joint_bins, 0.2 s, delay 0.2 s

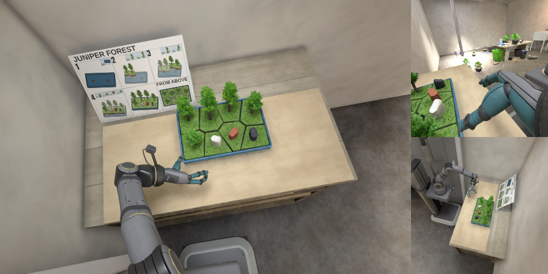R joints -23 31 0 97 129 -88 16, 482 -8 171, 53 -54 -66, -71 -70 0, 81, tips 13 -10 103, 17 86 105, 4 90 105. Torso joints 499. Base. Camera 260 -72 961, 37 1 -93, -15 -99 -7

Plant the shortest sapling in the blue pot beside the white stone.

done
